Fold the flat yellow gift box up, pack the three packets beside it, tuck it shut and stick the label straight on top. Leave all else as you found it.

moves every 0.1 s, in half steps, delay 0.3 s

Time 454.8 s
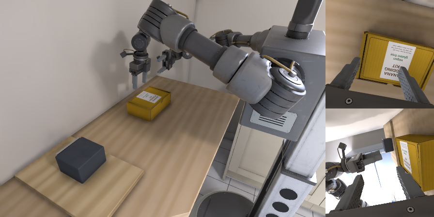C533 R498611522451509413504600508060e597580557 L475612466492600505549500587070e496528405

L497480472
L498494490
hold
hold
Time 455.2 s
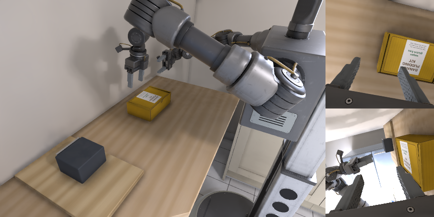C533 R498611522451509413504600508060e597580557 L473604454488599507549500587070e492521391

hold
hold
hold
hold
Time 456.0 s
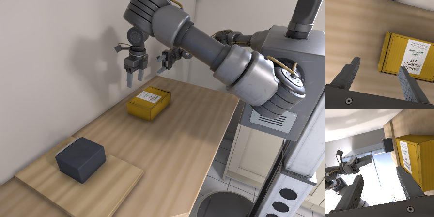C533 R498611522451509413504600507060e597580557 L473604454488599507549500587070e492521391

hold
hold
hold
hold
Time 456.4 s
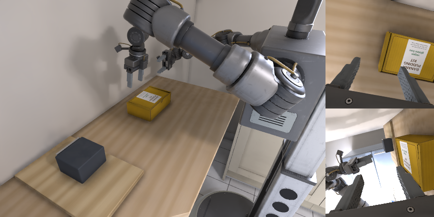C533 R498611522451509413504600508060e597580557 L473604454488599507549500587070e492521391

done
